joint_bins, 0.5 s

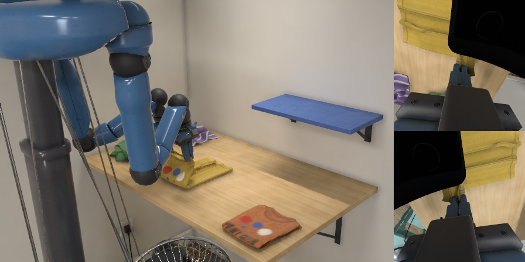R joints -28 0 122 -5 -114 -64, 404 -65 127, 16 0 -99, 99 0 16, 7. L joints -29 0 122 -5 -114 -64, 403 59 127, 16 0 -99, -99 0 -16, 2. Torso joints 670. Base. Camera -617 -1297 815, 62 71 -34, 75 -67 -4

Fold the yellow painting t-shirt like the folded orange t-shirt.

140 148 107 130 130 117 18 137 149 106 129 131 119 0 128 128 128 128
